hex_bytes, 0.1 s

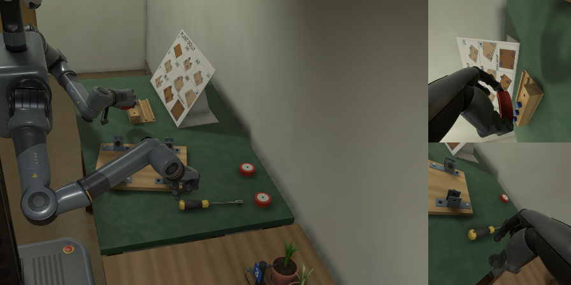R -2 1079 1220, 0 100 0, 65 0 76, 14, tips 17 25 124, 25 67 125, 6 44 75, -13 40 67. L -263 1103 1775, -16 61 77, -95 12 -30, 34, tips 16 -11 124, 26 -78 125, 6 -45 64, -14 -42 57. Base. Camera 2022, 5 58 81, 100 -9 0

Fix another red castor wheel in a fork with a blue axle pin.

7FA8017FF800800800DC0800800800800800800800800800800800800800800800800800800CE0800800800800800800800800800800800800887801825
